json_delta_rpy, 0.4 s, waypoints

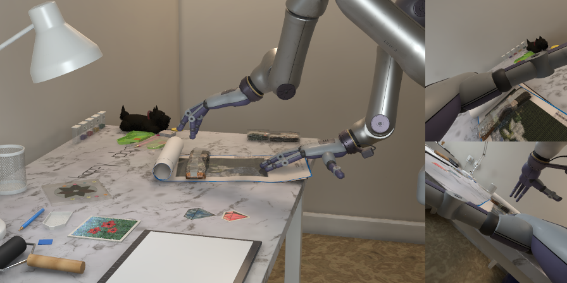R 412 236 698, 27 24 -93, 69 62 36, 106, tips 134 1 35, 32 151 115, 6 162 119, -21 152 115. L 577 379 825, 21 5 -98, -83 -52 -21, 106, tips 134 0 38, 28 -109 138, 5 -143 131, -16 -102 134. Camera -645 1591 1284, 69 -68 -26, -70 -71 0

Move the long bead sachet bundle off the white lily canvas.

{"right": {"position": {"x": -1.1, "y": -1.4, "z": -4.6}, "rotation": {"roll": -1.1, "pitch": 1.2, "yaw": -0.1}, "thumb": {"thumb_x": 0.0, "thumb_y": 0.0, "thumb_z": -0.1}, "index": {"index_x": 0.2, "index_y": -1.8, "index_z": 2.1}, "middle": {"middle_x": 0.0, "middle_y": -3.6, "middle_z": 3.3}, "ring": {"ring_x": 0.3, "ring_y": -1.1, "ring_z": 1.0}}, "left": {"position": {"x": -8.7, "y": -9.3, "z": -15.9}, "rotation": {"roll": 0.6, "pitch": -1.0, "yaw": 1.0}, "grip": 0.99, "thumb": {"thumb_x": 0.1, "thumb_y": -1.0, "thumb_z": -3.3}, "index": {"index_x": -0.3, "index_y": 0.7, "index_z": 0.0}, "middle": {"middle_x": 0.0, "middle_y": 0.6, "middle_z": 0.6}, "ring": {"ring_x": 0.1, "ring_y": -0.2, "ring_z": 0.0}}}
